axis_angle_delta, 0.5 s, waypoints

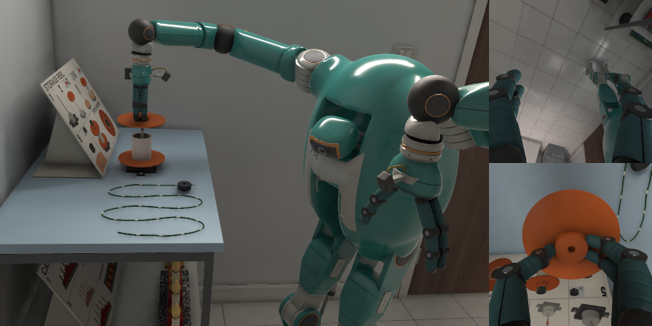R 458 -473 171, 0 -1 -100, 41 91 -1, 37, tips 0 -27 144, 12 28 146, -12 27 146. L 315 364 185, 0 0 -100, 0 -100 0, 126, tips 0 75 145, 12 -74 147, -12 -74 147. Base. Camera 897 756 554, -52 -77 -37, -85 52 9

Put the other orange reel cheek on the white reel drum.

right position: 0.1 0.4 -1.0; rotation: 0.98 -0.19 -0.05 0.2; gripper: 2.3; thumb: 0.0 2.6 -1.0; index: 0.0 -2.2 -0.6; middle: 0.0 -2.1 -0.6
left position: 0.0 0.0 0.0
base: 0.0 0.0 0.0
